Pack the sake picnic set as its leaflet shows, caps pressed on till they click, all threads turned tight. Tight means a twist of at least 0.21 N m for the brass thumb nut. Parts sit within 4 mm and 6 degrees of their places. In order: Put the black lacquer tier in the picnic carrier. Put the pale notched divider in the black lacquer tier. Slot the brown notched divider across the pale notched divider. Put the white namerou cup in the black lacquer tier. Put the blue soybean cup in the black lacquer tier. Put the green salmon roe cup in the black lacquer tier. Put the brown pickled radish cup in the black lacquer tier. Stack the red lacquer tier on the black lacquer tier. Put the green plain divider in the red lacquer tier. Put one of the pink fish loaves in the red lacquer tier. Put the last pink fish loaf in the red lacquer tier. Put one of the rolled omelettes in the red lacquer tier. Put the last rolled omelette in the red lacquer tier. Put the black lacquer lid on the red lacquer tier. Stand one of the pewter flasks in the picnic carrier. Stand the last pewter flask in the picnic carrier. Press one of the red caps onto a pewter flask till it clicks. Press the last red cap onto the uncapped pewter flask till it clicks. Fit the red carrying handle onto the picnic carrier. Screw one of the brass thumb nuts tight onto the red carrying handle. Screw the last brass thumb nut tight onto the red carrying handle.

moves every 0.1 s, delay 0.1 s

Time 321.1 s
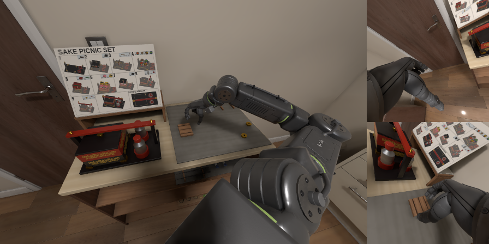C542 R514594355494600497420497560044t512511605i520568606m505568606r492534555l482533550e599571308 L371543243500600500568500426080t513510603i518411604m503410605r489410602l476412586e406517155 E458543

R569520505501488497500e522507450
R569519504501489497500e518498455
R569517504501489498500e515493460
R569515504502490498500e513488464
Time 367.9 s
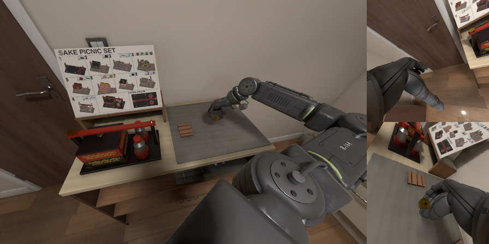C542 R535599367501600500407501537022t512521604i520556605m505555605r492536548l482535543e603559303 L371544243500600500568500426080t513510603i518411604m503410605r489410602l476412586e406517155 E458543

R439475482500498501500
R439475482500498501500
R439475482500497501500
R439475482
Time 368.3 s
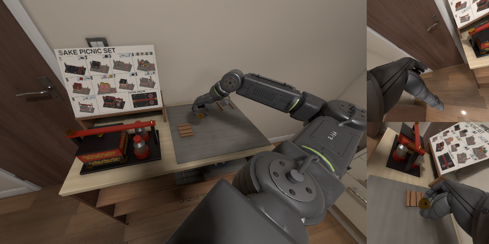C542 R515591361501600500406501535022t512521604i520556605m505555605r492536547l482535543e597556313 L371544243500600500568500426080t513510603i518411604m503410605r489410602l476412586e406517155 E458543

R438475483500498501500
R438476483500498500500
R438477483500498500500
R439478484501498501500e450489536
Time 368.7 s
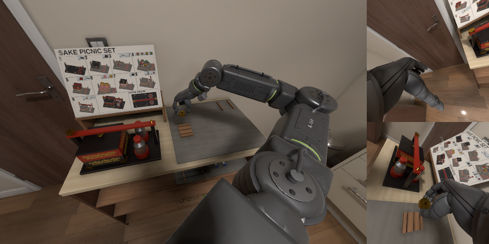C542 R494583356500600499405501533022t512521604i520556605m505555605r492536547l482535543e585554327 L371544243500600500568500426080t513510603i518411604m503410605r489410602l476412586e406517155 E458543

R440480484501498501500e448486532
R445483486500498501500e452485526
R452489488
R466499491500499501500
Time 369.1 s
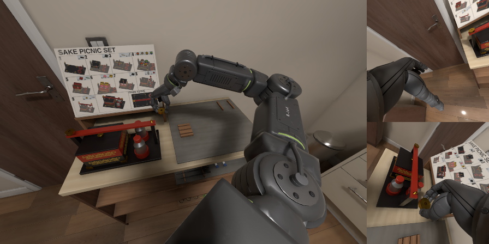C542 R473576351501600500405501530022t512521604i520556605m505555605r492536547l482535543e568549339 L371543243500600500568500426080t513510603i518411604m503410605r489410602l476412586e406517155 E458543

R480508494
R492510497
hold
hold
